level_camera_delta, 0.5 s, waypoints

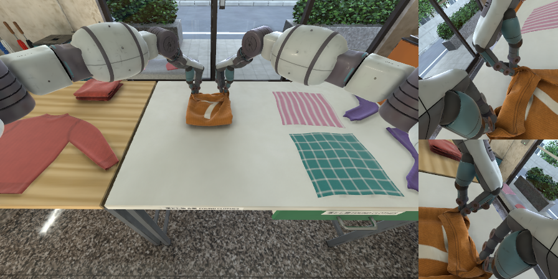R 71 408 689, 0 100 0, -67 0 74, 0, tips 19 53 152, 32 65 154, 4 63 155. L -68 412 690, 0 100 -1, -67 -1 -74, 0, tips 20 -52 153, 30 -62 155, 6 -63 154. Base. Head 0 48. Camera 1274, 0 74 67, 100 0 0

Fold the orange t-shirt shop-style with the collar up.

R500510504501500500501t506530486i497482492m503488494 L500511504501500500500t505467485i498523489m501509495
